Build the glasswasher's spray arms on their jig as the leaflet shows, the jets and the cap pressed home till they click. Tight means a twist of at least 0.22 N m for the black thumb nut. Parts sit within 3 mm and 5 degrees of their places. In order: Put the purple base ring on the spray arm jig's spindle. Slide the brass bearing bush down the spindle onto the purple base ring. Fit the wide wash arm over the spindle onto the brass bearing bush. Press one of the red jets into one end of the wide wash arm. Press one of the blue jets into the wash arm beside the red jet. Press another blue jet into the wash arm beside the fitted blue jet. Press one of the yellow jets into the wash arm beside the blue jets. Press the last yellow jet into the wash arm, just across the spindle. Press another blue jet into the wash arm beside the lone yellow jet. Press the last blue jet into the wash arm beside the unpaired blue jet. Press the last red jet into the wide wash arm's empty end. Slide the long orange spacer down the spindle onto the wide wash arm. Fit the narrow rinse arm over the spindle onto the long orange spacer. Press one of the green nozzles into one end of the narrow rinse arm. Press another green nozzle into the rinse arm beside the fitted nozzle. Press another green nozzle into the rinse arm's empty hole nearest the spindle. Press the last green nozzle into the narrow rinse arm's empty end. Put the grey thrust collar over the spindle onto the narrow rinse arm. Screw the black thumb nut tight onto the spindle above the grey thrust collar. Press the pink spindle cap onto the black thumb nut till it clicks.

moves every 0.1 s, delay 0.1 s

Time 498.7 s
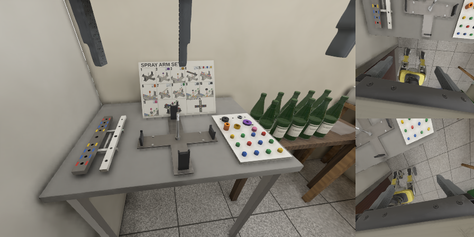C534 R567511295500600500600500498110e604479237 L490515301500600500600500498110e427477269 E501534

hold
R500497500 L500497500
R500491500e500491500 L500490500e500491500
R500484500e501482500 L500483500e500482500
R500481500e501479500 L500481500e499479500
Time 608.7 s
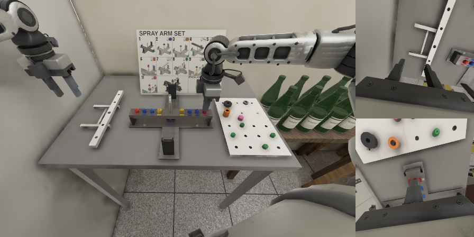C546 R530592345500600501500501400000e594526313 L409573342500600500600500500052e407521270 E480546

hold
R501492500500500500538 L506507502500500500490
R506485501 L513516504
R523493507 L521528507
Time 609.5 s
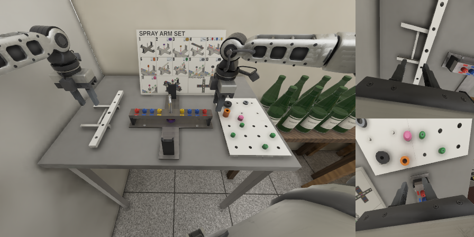C546 R544592349500600501500501400038e602528307 L421588346500600499600500500042e412529275 E480546

R523510506 L515519505e512509507
R511505503 L507510503
R503501501500500500500 L502503501
R500500500
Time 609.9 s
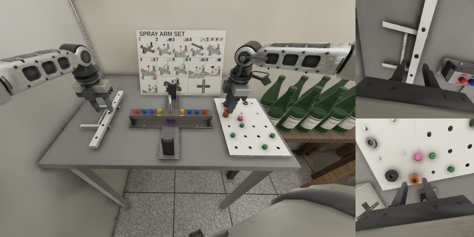C546 R555597352500600501500501400038e607530303 L428598349500600499600500500042e418533278 E480546

hold
R500501500
R500508500499500500500
R500515500
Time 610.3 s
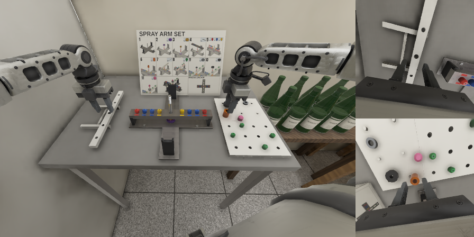C546 R555597352500600501500501400038e607530303 L428598349500600499600500500042e418533278 E480546

R500518500
R500515500
R500509500
R500503500
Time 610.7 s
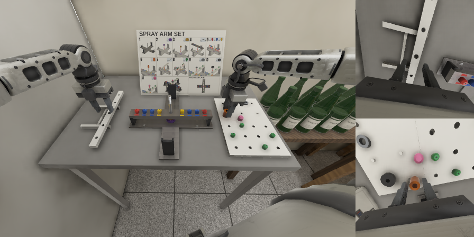C546 R555605352500600499500499400038e606532304 L428598349500600499600500500042e418533278 E480546

hold
hold
R500500500500500500462
hold
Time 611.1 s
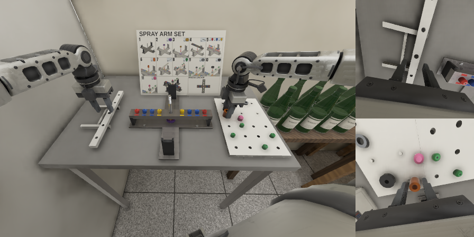C546 R555605352500600500500500400038e606532304 L428598349500600499600500500042e418533278 E480546

hold
hold
R499495500
R498485500
R487476498
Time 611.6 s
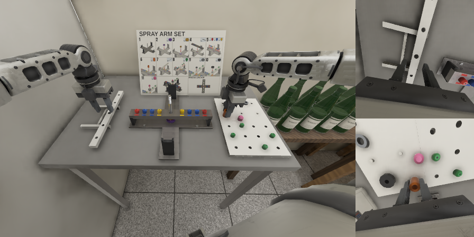C546 R555604352500600500500500400025e606531304 L428598349500600499600500500042e418533278 E480546

R470470496
R455469495
R448468495e471483521
R447468494 L500500500
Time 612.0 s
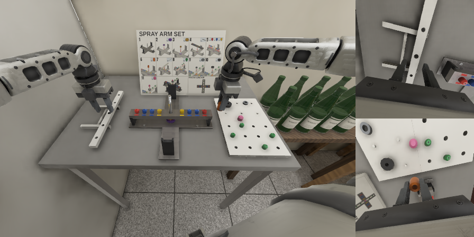C546 R541591351500600500500500400025e598526310 L428598349500600499600500500042e418533278 E480546

R447468494
R447469494
R447469494
R448469494
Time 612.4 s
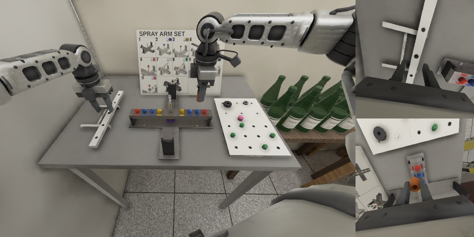C546 R518577348500600500500500400025e581519318 L428598349500600499600500500042e418533278 E480546

R450470494
R458476495
R470483496
R483490498e485492500
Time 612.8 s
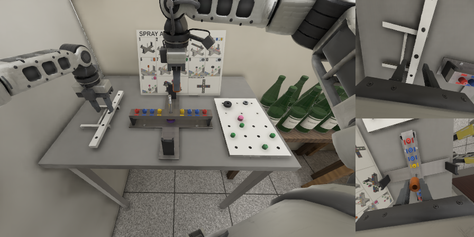C546 R499565345500600500500500400025e565514321 L428598349500600499600500500042e418533278 E480546

hold
hold
hold
R500500500
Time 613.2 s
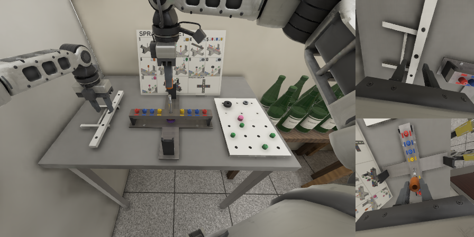C546 R496563345500600500500500400025e564512321 L428598349500600499600500500042e418533278 E480546

R500501500
R500509500
R500518500
R500521500
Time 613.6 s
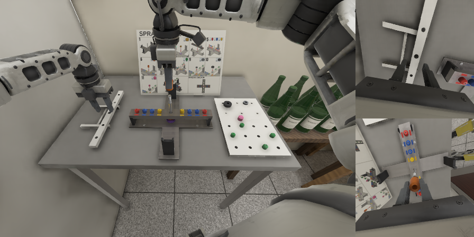C546 R496566345500600500500500400025e564513321 L428597349500600499600500500042e418533278 E480546

R500519501
R500520500
R500521500
R500520500
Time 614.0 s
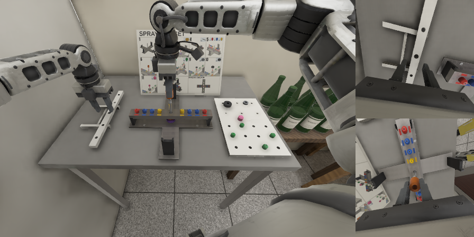C546 R496576345500600500500500400025e564518322 L428597349500600499600500500042e418533278 E480546

R500517500
R500512500
R500508500
R500504500
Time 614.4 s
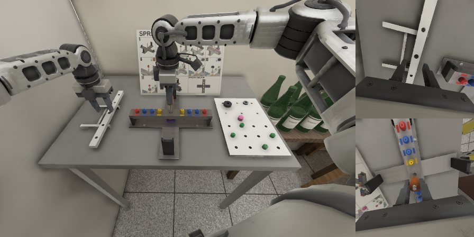C546 R496581345500600500500500400025e564520323 L428597349500600499600500500042e418533278 E480546

hold
hold
R500507500
R500515500
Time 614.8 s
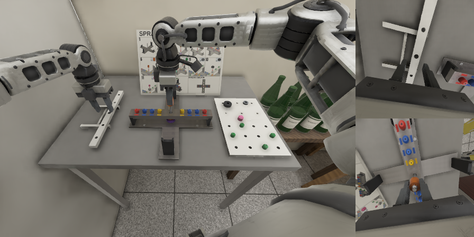C546 R496582345500600500500500400025e564521323 L428597349500600499600500500042e418533278 E480546

R500520500
R500521500
R500518500
R500513500
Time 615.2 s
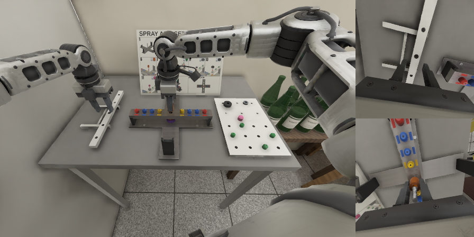C546 R496592345500600500500500400025e564525323 L428597349500600499600500500042e418533278 E480546

R500507500
hold
hold
R500501500500501500513 L500506501
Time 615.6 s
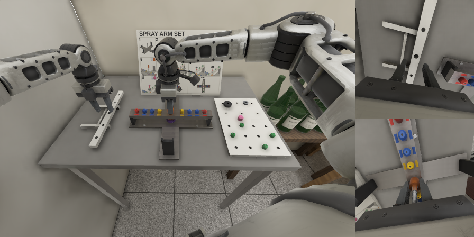C546 R496593345500600500500500400025e564526324 L428597349500600499600500500042e418533278 E480546

R500499500 L501511501500501501500
R500489500 L501515501
R503479499e504487498 L501515501500500500500
R520480493 L500514500
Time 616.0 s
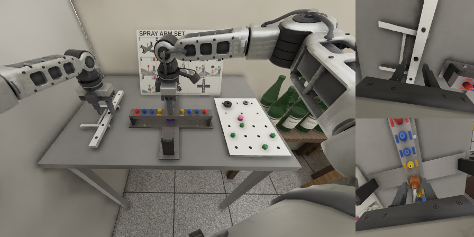C546 R496589345500600500499500400038e564524323 L429603349500600499600500499042e419536279 E480546

R539487487 L500512500
R553498482 L501506500
R558506480 L501502500
R560510479
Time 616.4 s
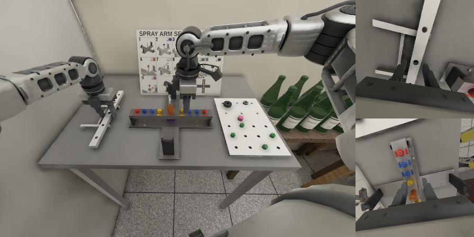C546 R513587339500600500499500400038e579522319 L429606349500600499600500499042e420538279 E480546

R560510479
R560510479
R560511480
R556515481
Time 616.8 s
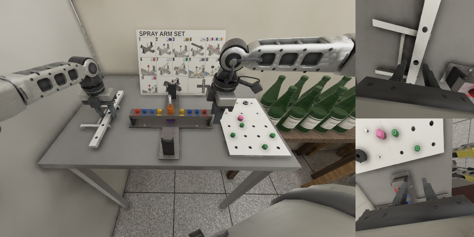C546 R542591329499600500499500400038e609528301 L429606349500600499600500499042e420538279 E480546

R548520483500500500500
R528526490
R510529497
R501526501
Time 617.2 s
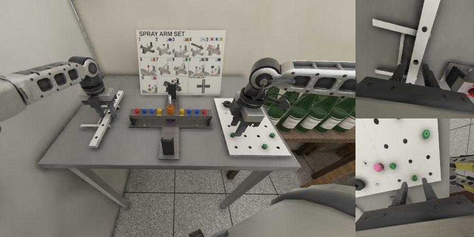C546 R556600325499600500499500400038e618532290 L429606349500600499600500499042e419538279 E480546

R500519500
R500510500
hold
hold
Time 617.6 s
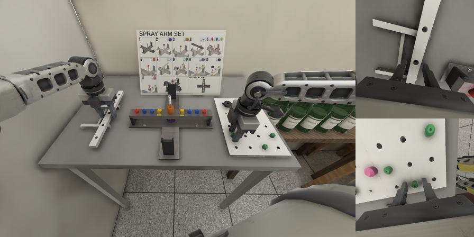C546 R556607325499600500499500400038e617534291 L429606349500600499600500499042e420538279 E480546

hold
L500500500500500500460
L500500500500500500460
L500500500500500500470
hold
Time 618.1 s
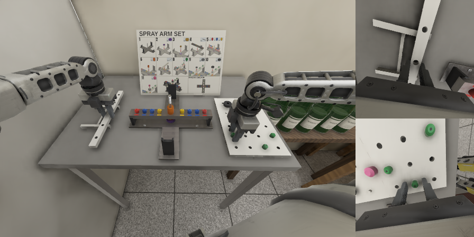C546 R556607325499600500499500400038e617534291 L429606349500600499600500499023e420538279 E480546

L500495500
L500486500
L503472500
L509460499
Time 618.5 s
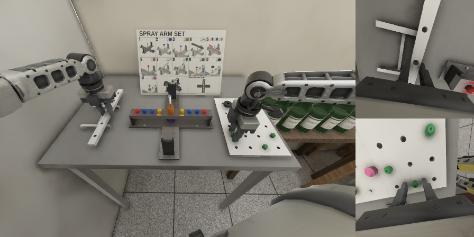C546 R556607325499600500499500400038e617534291 L429602349500600499600500499023e419537279 E480546

L523459498e502476501
L541469496e509478503
L554479494e516485507
L557482494e520488507
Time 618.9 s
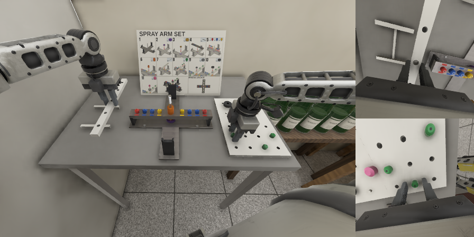C546 R556607325499600500499500400038e617534291 L442588348499600499600501499024e420528279 E480546

L557482494e524489508
L557483494e528490508
L557483494e532491508
L556483494e534491506
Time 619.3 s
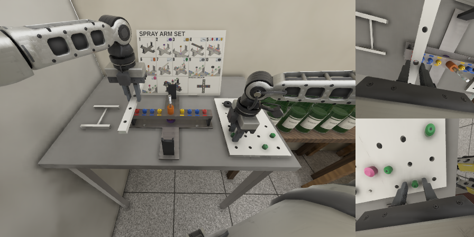C546 R556607325500600500499500400038e617533291 L466580345499600499600501499024e430523282 E480546

L555483495
L552484495
L543487496
L530491497
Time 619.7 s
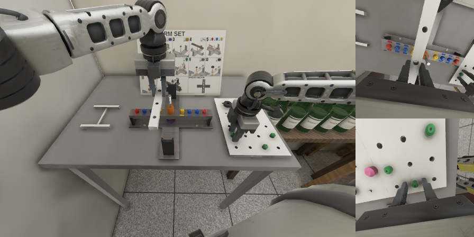C546 R556607325499600500499500400038e617534291 L489573343500600499600500499024e446520284 E480546

L517495498
hold
L501499500
hold
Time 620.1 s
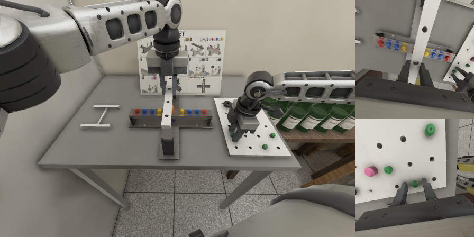C546 R556607325499600500499500400038e617534291 L496571342500600499600500499024e454520284 E480546

hold
L500506500500499500500
L501512500
L501516500
L500518500
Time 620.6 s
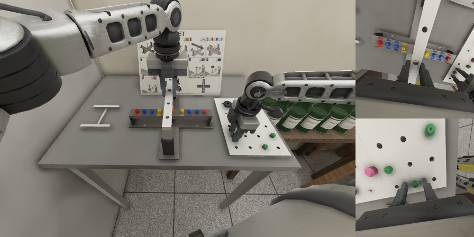C546 R556607325499600500499500400038e617534291 L496574342500600499600500500024e453521285 E480546

L499519500
L500518500
L500511500
hold
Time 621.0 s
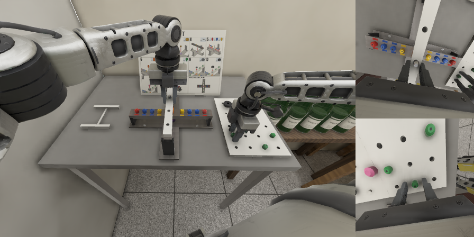C546 R556607325499600500499500400038e617534291 L496581342500600499600500500024e452525285 E480546

hold
hold
L500501499500501499500
L500503499e498497500
L500504499e499498500
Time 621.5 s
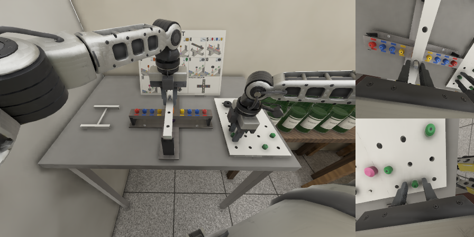C546 R556607325499600500499500400038e617534291 L496583342500600499600500499024e452526285 E480546

L500504500
hold
L500501500
hold
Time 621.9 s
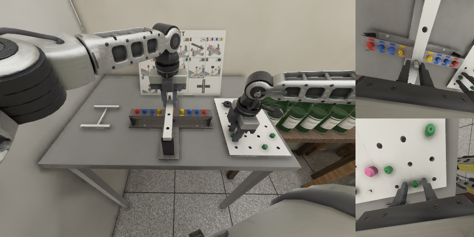C546 R556607325499600500499500400038e617534291 L496585342501600499600499499024e452526285 E480546

hold
L500503500
L500507500
L500510500
L500509500
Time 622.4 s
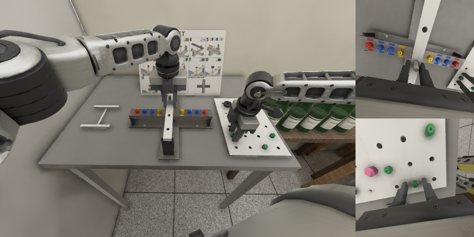C546 R556607325499600500499500400038e617534291 L496586342501600499600499499024e452527286 E480546

L500505500
hold
hold
R500500500500500500462 L500502500500500500512
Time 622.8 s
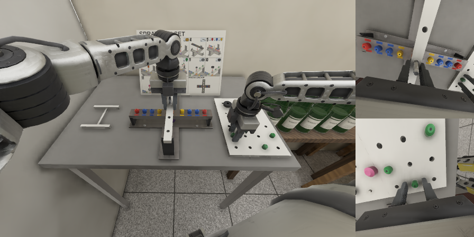C546 R556607325499600500499500400038e617534291 L496588342500600499600500499024e452528286 E480546

hold
hold
hold
R500495500 L500494500
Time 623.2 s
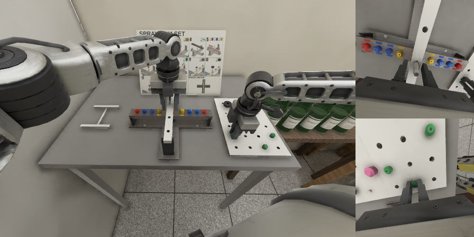C546 R556607325499600500499500400015e617534291 L496589342500600499600500499036e452528286 E480546

R500488500 L500485500
R498476501 L496472500
R496463503 L489460500
R487460511 L473463500
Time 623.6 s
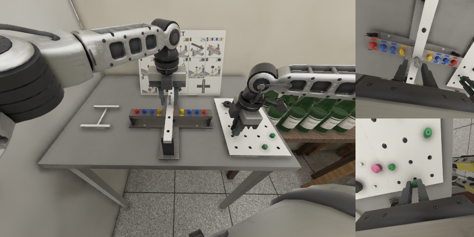C546 R555597325499600500499500400015e617532290 L494577342500600499600500499036e450522285 E480546

R473469524e477483530 L455480500e463485495
R462479535e465480541 L442495502e454492492
R457486539e459483542 L437501502e454497490
R456491539e455488538 L438501500e457499489
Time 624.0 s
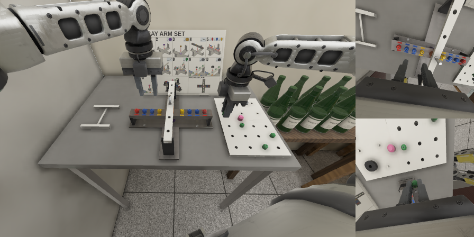C546 R543587336500600500499500400015e609527300 L475572342501600500600499499036e437518283 E480546

R456492539e453491534 L439501500e461500486
R456492540e452494529 L439502501
R456492540e449495525 L439502501
R456492540501499500500 L439502500
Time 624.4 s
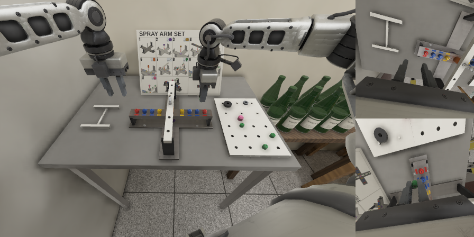C546 R524584353500600500499499400015e589522315 L448573342501600499600499499036e420518278 E480546

R456492539 L439501500
R457492538 L440501501
R460492537 L443502501
R467494531 L453502500e491502494
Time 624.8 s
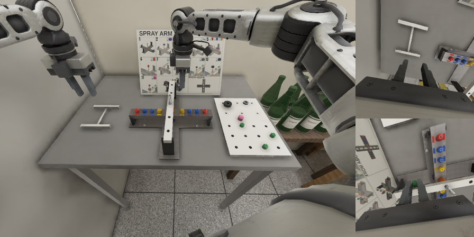C546 R505579369500600500500500400015e564522323 L422573343501600499600499499036e410520272 E480546

R477497522 L467500500e496498497
R488498513 L481499500e498499498
R497500506
R500500502
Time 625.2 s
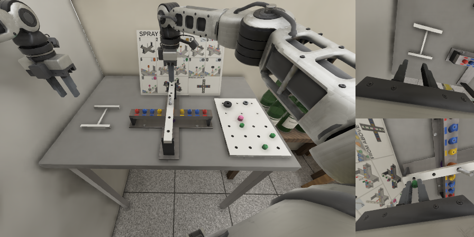C546 R496578377500600500500500400015e544524323 L409574342501600499600499499036e407521271 E480546

hold
hold
hold
R501505500
R501511500
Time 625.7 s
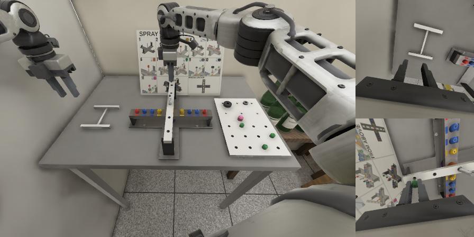C546 R496579378500600500500500400015e544524323 L410574342500600499600500499036e407521271 E480546

R501513500
R500511500
R500510500
R500509500
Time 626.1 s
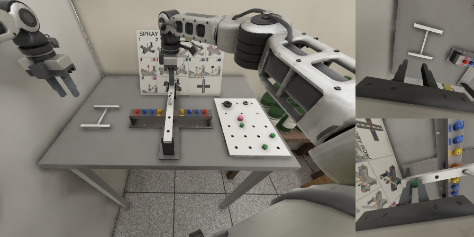C546 R496583378500600501500500400015e544526323 L410574342500600499600500499036e407521271 E480546

R500509500499500500500 L499501501
hold
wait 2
R500505500
R500502500
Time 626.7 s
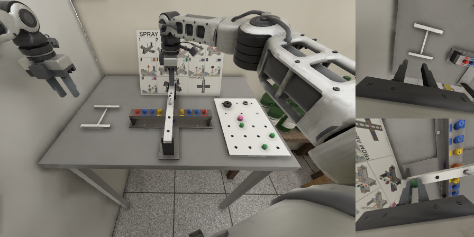C546 R496583378499600500500500400015e544527324 L409574343500600499600500499036e407522271 E480546

hold
R500501500
hold
hold
R500501500500500500510
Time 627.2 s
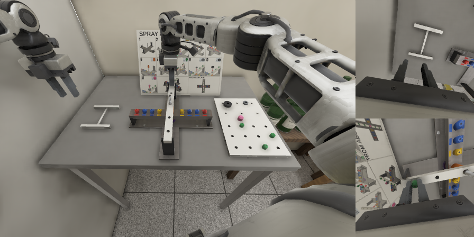C546 R496583378499600500500500400015e544526323 L409574343500600499600500499036e407522271 E480546

R500501500500500500509
R500501500
hold
R500497500
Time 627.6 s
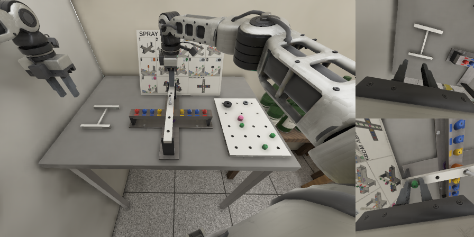C546 R496584378499600500500500400024e544527323 L409574343500600499600500499036e407522271 E480546

R500493500
R499490500
R499490500
R500492500
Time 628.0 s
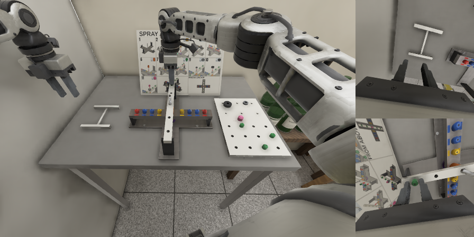C546 R496581378499600500500500400024e544525323 L409574343500600499600500499036e407522271 E480546

hold
hold
hold
R500500500500500500476
hold
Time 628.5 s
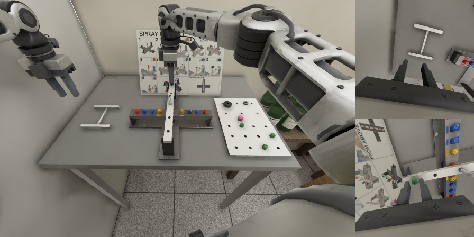C546 R496579378499600500500500400024e544524323 L409574343500600499600500499036e407522271 E480546

hold
hold
R500504500
R500510500
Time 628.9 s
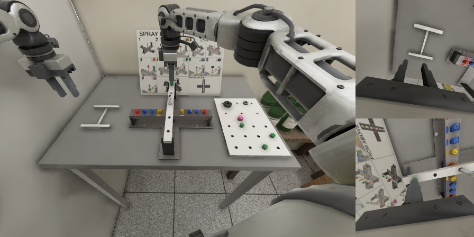C546 R496579378499600500500500400000e544524323 L409574343500600499600500499036e407522271 E480546

R500513500
R500513500
R500516500
R500518500 L500501502500500500500
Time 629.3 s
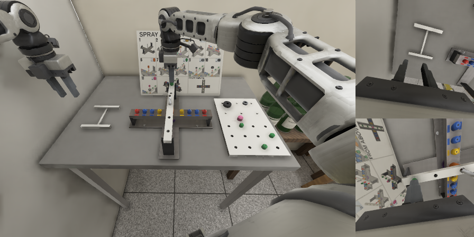C546 R496581378499600501499501400000e544525324 L409574343500600500600500499036e407522271 E480546

R500519500
hold
R500511500
R500505500
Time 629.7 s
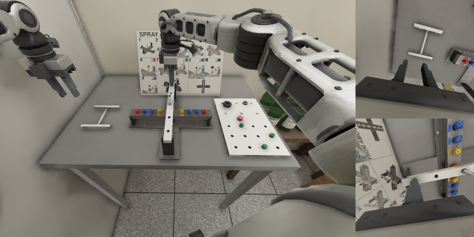C546 R496582378499600501499501400000e544526324 L409574343500600500600500499036e407522271 E480546

R500501500
hold
hold
R502491499500500500528
